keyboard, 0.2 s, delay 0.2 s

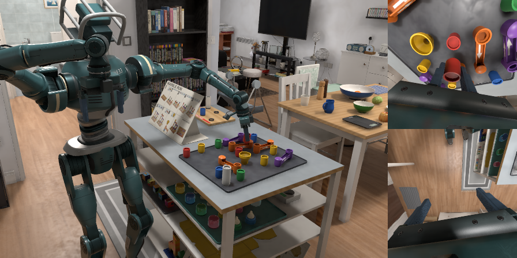R -281 348 986, 0 100 0, 74 0 67, 110. L 277 670 1548, 21 98 -5, 6 4 100, 35. Base. Camera 779, 0 38 93, 100 -1 0

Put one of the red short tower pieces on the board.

L> a12 r1 w55 i1 q12 j2 x11
